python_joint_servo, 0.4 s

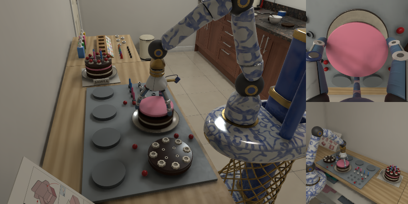R joints 23 13 12 117 -4 50 -69, 436 -80 94, 0 0 -100, 49 87 0, 142, tips 0 -83 145, 71 41 146, -72 41 146. Torso joints 494. Base. Camera 631 716 645, -19 -82 -55, -98 21 2
arm.servo_j([0.397, 0.234, 0.210, 2.035, -0.063, 0.878, -1.213])
arm.gripper.move(0.142)
arm.move_thumb(0.000, -0.083, 0.145)
arm.move_index(0.071, 0.041, 0.146)
arm.move_middle(-0.072, 0.041, 0.146)
torso.move(0.494)
base.move(0.000, 0.000, 0.000)

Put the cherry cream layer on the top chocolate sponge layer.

arm.servo_j([0.392, 0.253, 0.208, 2.052, -0.069, 0.843, -1.205])
arm.gripper.move(0.135)
arm.move_thumb(0.000, -0.082, 0.146)
arm.move_index(0.070, 0.040, 0.147)
arm.move_middle(-0.071, 0.040, 0.147)
